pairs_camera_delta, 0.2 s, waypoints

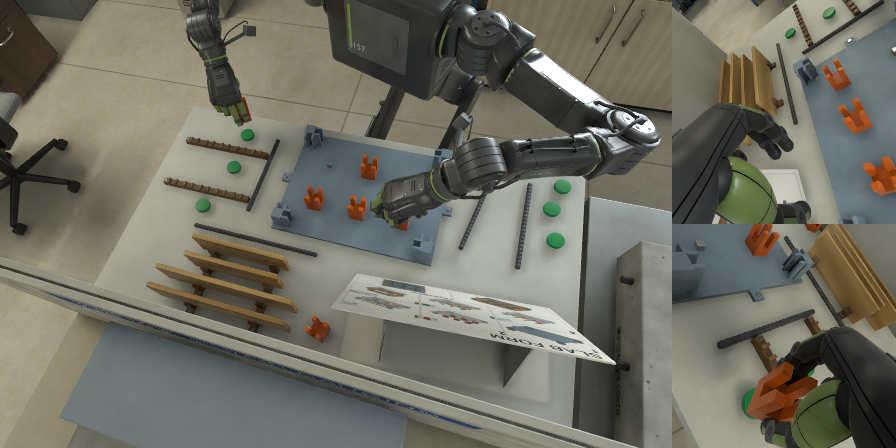R -253 -296 1102, 9 44 89, 25 86 -45, 31, tips 14 22 124, 24 67 125, 6 69 125, -10 40 60, -21 39 54. L 129 -23 806, 9 44 89, 99 6 -13, 49, tips 15 -15 124, 24 -79 125, 7 -79 125, -10 -40 66, -21 -39 59. Base. Camera 916, -9 -44 -89

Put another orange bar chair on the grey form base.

R: position x=+90 y=+25 z=-43 rotation rx=-1.1 ry=-5.1 rz=-11.0 grip=-14 thumb thumb_x=+2 thumb_y=+18 thumb_z=-4 index index_x=-1 index_y=-9 index_z=-2 middle middle_x=+0 middle_y=-7 middle_z=-3 ring ring_x=+0 ring_y=+1 ring_z=-3 little little_x=+0 little_y=+1 little_z=-2 | L: position x=+0 y=+0 z=+0 grip=+1 thumb thumb_x=+0 thumb_y=+0 thumb_z=+0 index index_x=+0 index_y=-1 index_z=+0 middle middle_x=+0 middle_y=+0 middle_z=+0 ring ring_x=+0 ring_y=+0 ring_z=-1 little little_x=+0 little_y=+0 little_z=+0
